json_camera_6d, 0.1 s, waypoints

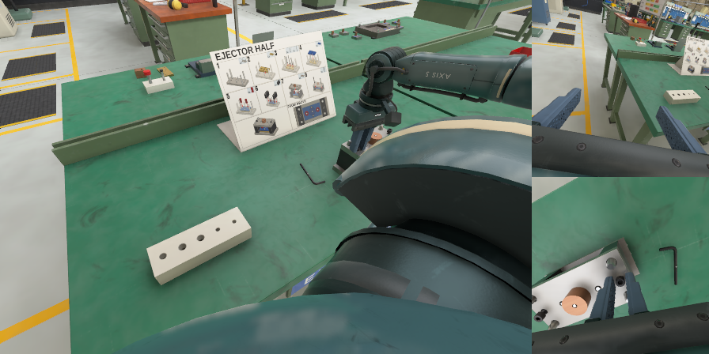R 246 -83 640, 0 71 71, -93 26 -26, 17. L -450 297 33, -19 -43 88, 98 -14 14, 110. Base. Head -46 45. Camera 498, 0 -71 -71
{"right": {"position": [0.246, -0.083, 0.640], "rotation": [0.373, 0.658, -0.655, -0.928, 0.264, -0.263], "gripper": 0.017}, "left": {"position": [-0.450, 0.297, 0.033], "rotation": [-0.063, -0.889, -0.453, 0.980, -0.142, 0.142], "gripper": 0.110}, "base": [0.000, 0.000, 0.000], "head": [-0.797, 0.787]}

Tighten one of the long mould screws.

{"right": {"position": [0.247, -0.083, 0.640], "rotation": [0.411, 0.646, -0.644, -0.912, 0.291, -0.290], "gripper": 0.017}, "left": {"position": [-0.450, 0.297, 0.033], "rotation": [-0.063, -0.889, -0.453, 0.980, -0.142, 0.142], "gripper": 0.110}, "base": [0.000, 0.000, 0.001], "head": [-0.794, 0.787]}
